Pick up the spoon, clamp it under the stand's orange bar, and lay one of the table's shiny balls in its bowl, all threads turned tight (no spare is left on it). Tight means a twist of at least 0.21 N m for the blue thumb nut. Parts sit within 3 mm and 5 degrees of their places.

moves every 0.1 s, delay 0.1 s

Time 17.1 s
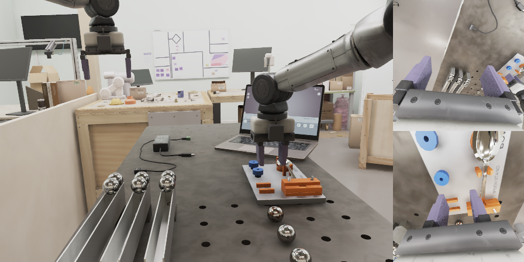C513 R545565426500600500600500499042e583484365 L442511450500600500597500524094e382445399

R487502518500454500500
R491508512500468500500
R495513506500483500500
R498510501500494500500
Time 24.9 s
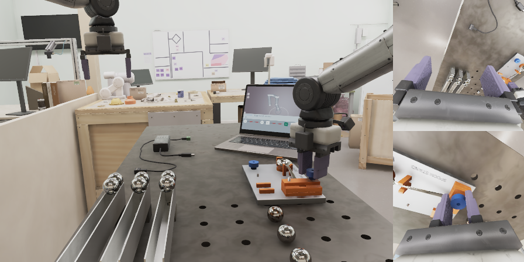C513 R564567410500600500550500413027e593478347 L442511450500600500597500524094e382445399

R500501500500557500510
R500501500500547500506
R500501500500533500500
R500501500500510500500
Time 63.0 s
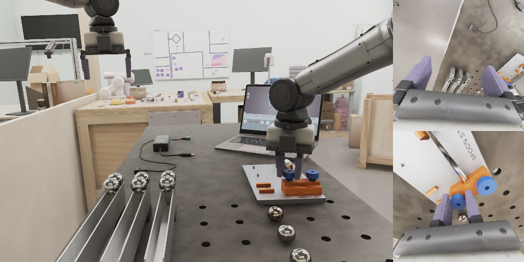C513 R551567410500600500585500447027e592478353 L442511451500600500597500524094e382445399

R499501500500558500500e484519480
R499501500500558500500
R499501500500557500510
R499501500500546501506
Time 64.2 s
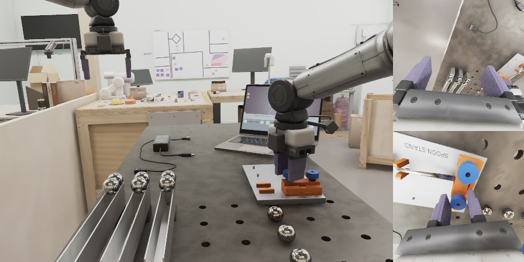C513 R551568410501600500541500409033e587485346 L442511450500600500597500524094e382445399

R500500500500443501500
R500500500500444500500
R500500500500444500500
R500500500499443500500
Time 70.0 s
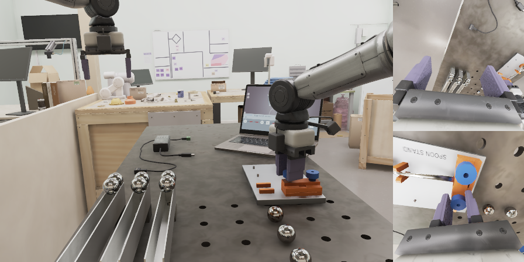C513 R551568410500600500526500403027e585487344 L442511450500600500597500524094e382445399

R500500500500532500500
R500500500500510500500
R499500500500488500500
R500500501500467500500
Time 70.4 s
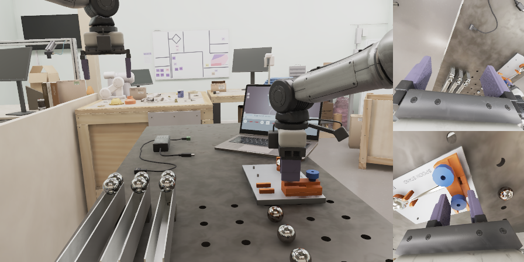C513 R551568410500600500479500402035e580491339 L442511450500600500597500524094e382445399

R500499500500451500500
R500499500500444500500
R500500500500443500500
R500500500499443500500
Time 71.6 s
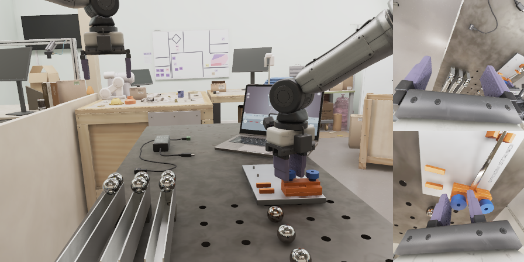C513 R551568410500600500590500543033e595472362 L442511450500600500597500524094e382445399

R500500500500444500500
R500500500500444500500
R500500500499443500500
R500500500500443500500
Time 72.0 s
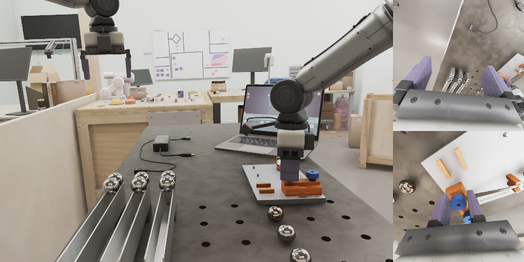C513 R551568410500600500519500598033e596468368 L442511450500600500597500524094e382445399

R500500500500443500500
R500500499500443500500
R500500500500443500500
R500499500500443500500
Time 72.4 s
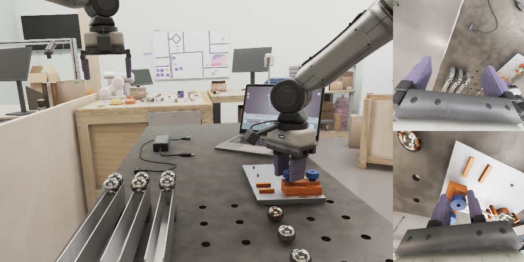C513 R551568410500600500439500579033e596465372 L442511450500600500597500524094e382445399

R500500500500443500500
R500500500500443500500
R500500500500444500500
R500500500500444500500
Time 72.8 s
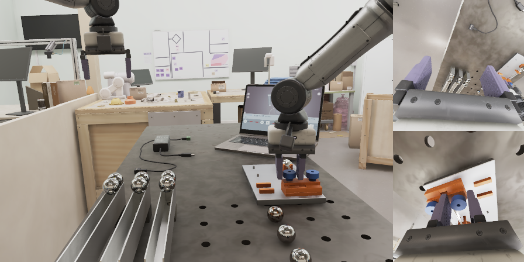C513 R551568409500600500402500517033e596462376 L442511450500600500597500524094e382445399

R500500500500445500485
R500500500500455500500
R500500500500467500500
R500500500500482500500
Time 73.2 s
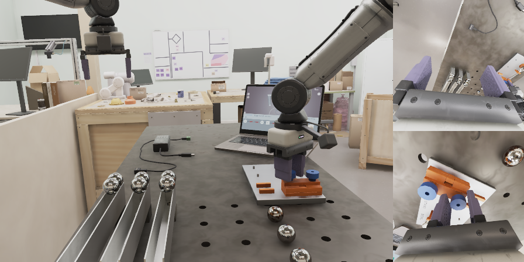C513 R551568410500600500423500436030e595460380 L442511450500600500597500524094e382445399

hold
hold
hold
hold
R500500500500508500500
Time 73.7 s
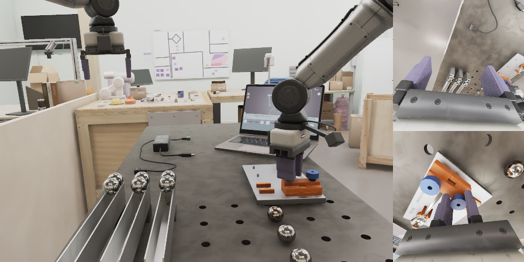C513 R551568410500600500434500424026e595459381 L442511450500600500597500524094e382445399

R500500500500518500500
R500500500500534500500
R500500500500548500500
R500500500500555500500
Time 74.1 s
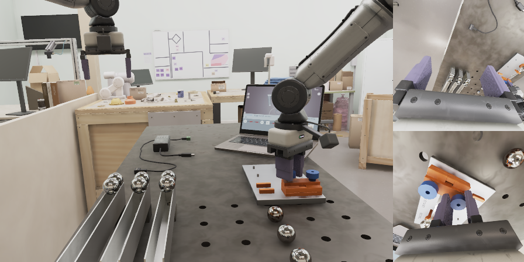C513 R551568410500600500417500445026e595460379 L442511450500600500597500524094e382445399

R500500500500557500500
R500500500500557500500
R500500500500557500500
R500500500500557500500
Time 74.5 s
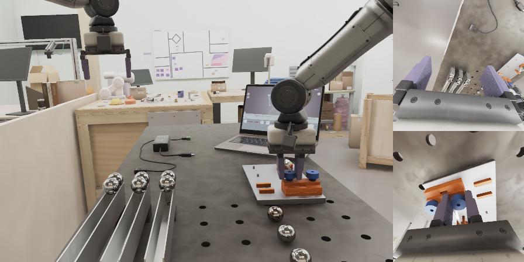C513 R551568410500600500403500524026e596463375 L442511450500600500597500524094e382445399

R500500500500557500500
R500500500500557500500
R500500500500557500500
R500500500500557500500
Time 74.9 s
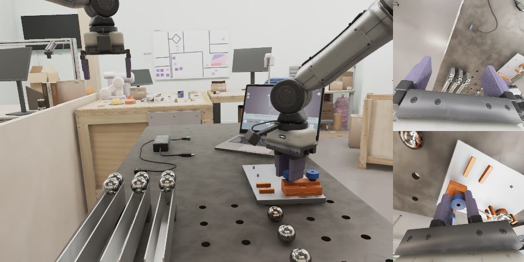C513 R551568410500600500453500588026e596465371 L442511450500600500597500524094e382445399

R500500500500556500500
R500500500500557500500
R500500500500557500500
R500500500500557500500
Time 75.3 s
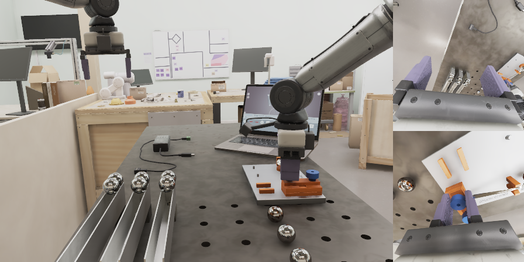C513 R551568410500600500535500594026e596469367 L442511450500600500597500524094e382445399

R500500500500557500500e498508489
R500500500500557500500
R500500500500557500500
R500500500500557500500
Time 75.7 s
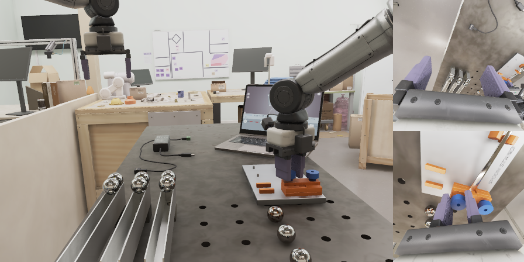C513 R551568410500600500593500537026e595473361 L442511450500600500597500524094e382445399

R500500500500557500500
R500500500500557500500
R500500500500556500500
R500500500500556500500
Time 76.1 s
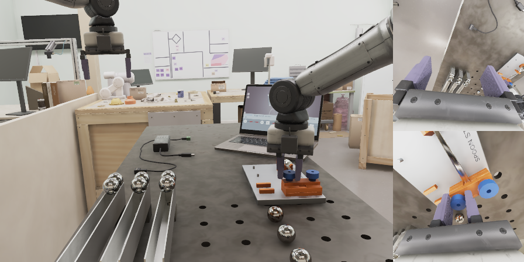C513 R551568410500600500589500455026e592478354 L442511450500600500597500524094e382445399

R499500500500557500500
R499500500500557500500
R499500500500555500510e481519481
R500500500500545500507
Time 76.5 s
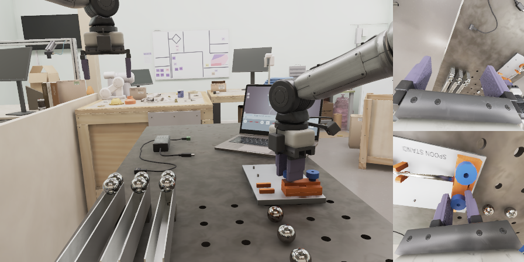C513 R551568410500600500536500407026e586487344 L442511450500600500597500524094e382445399

R500500500500531500500
R500500500500510500500
R499500500500488500500
R500500501500466500500
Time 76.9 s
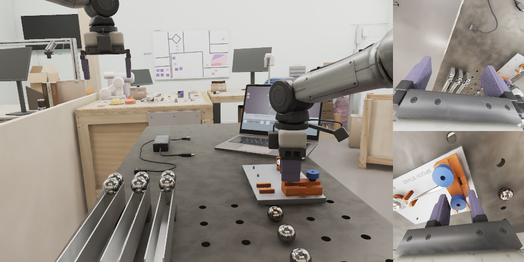C513 R551568409500600500481500402036e580491340 L442511450500600500597500524094e382445399

R500500501500451500500
R500499500500445500500
R500499499500444500500
R500500500500443500500
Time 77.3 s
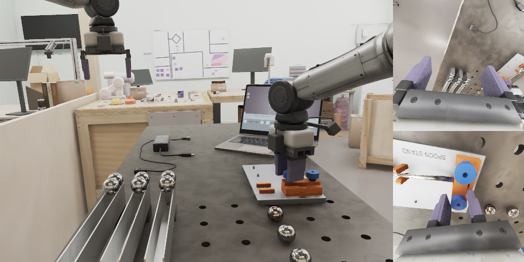C513 R551568410500600500543500410033e587485347 L442511451500600500597500524094e382445399

R500500500499443500500
R500500500499444500500
R500500500500444501500
R500500500500443501500
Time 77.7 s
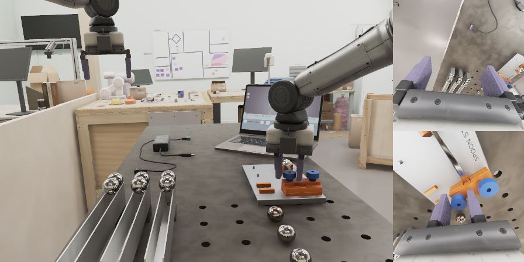C513 R551568410501600500596499471033e592477355 L442511451500600500597500524094e382445399

R500499500500443500500
R500499500500443500500
R500500500500443500500
R500500501500443500500
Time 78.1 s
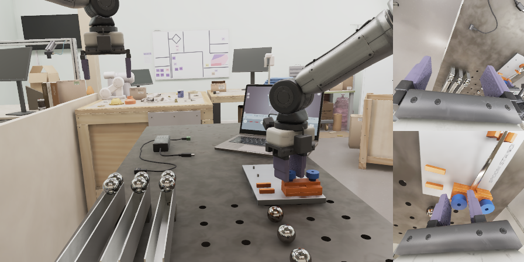C513 R551568409500600500585500552033e595472362 L442511450500600500597500524094e382445399

R500500500500444500500
R500500500500444500500
R500500500500443500500
R500500500500443500500
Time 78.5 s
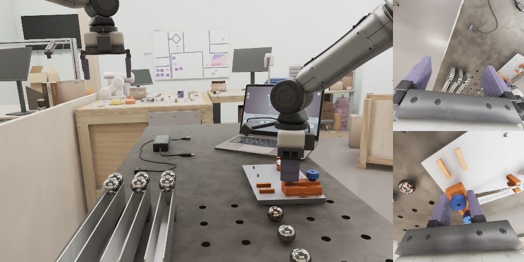C513 R551568409500600500518500598033e596468368 L442511450500600500597500524094e382445399

R501500500500443500500
R500500500500443500500
R499500500500444500500
R500500500500444500500
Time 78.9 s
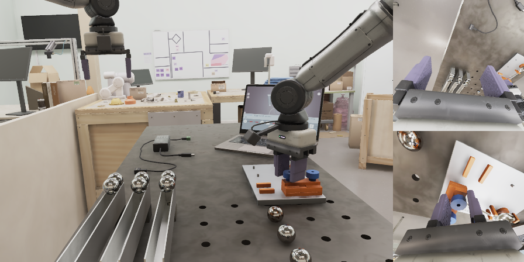C513 R551568410500600500438500579033e596465372 L442511450500600500597500524094e382445399

R500499500500443500500
R500499500500443500500
R500500500500443500500
R500500500500443500500
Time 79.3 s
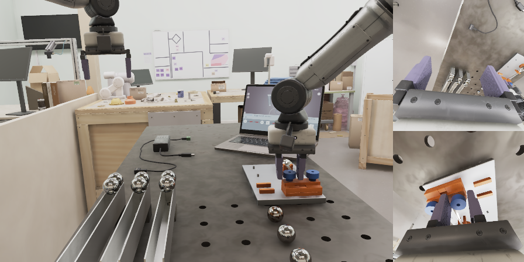C513 R551568410500600500400500507033e596462377 L442511450500600500597500524094e382445399

R500500500500445500485
R500500500500455500500
R500500500500468500500
R500500500500482500500
